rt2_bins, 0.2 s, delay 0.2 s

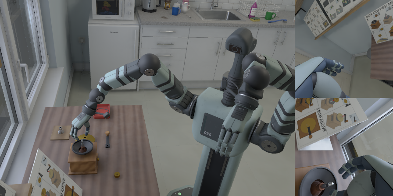R 450 -514 187, -1 0 -100, 96 -29 -1, 34, tips 12 16 104, 20 63 105, 5 62 105, -9 34 55. L 451 109 505, 0 0 -100, -100 0 0, 81, tips 13 10 103, 18 -89 104, 3 -89 105, -11 -90 102. Base. Camera 1088 230 1023, -71 -45 -54, -57 82 7

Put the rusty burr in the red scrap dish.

0 129 128 108 126 127 128 168 129 133 127 128 126 128 128 126 127 128 128 127 128 128 128 128 128 128 0 128 128 128 128 128 128 128 128 128 128 128 128 128 128 128
